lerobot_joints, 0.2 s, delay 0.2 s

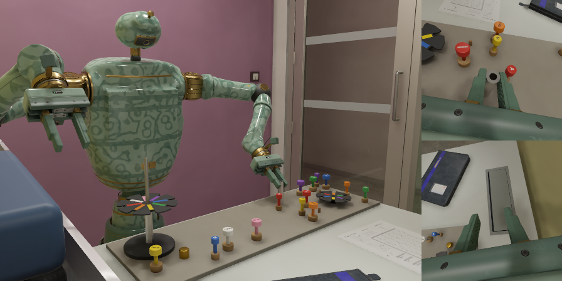R joints 77 59 -47 94 88 -87 -133, 642 -389 339, 70 5 -71, 9 -100 1, 40. L joints 87 72 -123 119 -2 -47 -62, 506 331 87, 82 -11 -56, -12 -99 0, 19. Torso joints 291. Base. Camera 1327 -560 458, -80 58 -18, 59 81 -1
{"right_j1.pos": 77.3, "right_j2.pos": 59.4, "right_j3.pos": -46.7, "right_j4.pos": 93.9, "right_j5.pos": 87.8, "right_j6.pos": -86.8, "right_j7.pos": -133.0, "right_grip.pos": 36, "left_j1.pos": 87.4, "left_j2.pos": 72.3, "left_j3.pos": -122.5, "left_j4.pos": 119.4, "left_j5.pos": -2.3, "left_j6.pos": -47.4, "left_j7.pos": -61.7, "left_grip.pos": 17, "t1.pos": 290.9, "forward.pos": 0.0, "left.pos": 0.0, "turn_left.pos": 0.0}

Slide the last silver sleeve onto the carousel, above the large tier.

{"right_j1.pos": 77.3, "right_j2.pos": 59.4, "right_j3.pos": -46.7, "right_j4.pos": 93.8, "right_j5.pos": 87.8, "right_j6.pos": -86.8, "right_j7.pos": -133.1, "right_grip.pos": 36, "left_j1.pos": 93.0, "left_j2.pos": 74.4, "left_j3.pos": -122.3, "left_j4.pos": 125.0, "left_j5.pos": 6.7, "left_j6.pos": -48.2, "left_j7.pos": -69.8, "left_grip.pos": 15, "t1.pos": 290.9, "forward.pos": 0.0, "left.pos": 0.2, "turn_left.pos": 0.0}
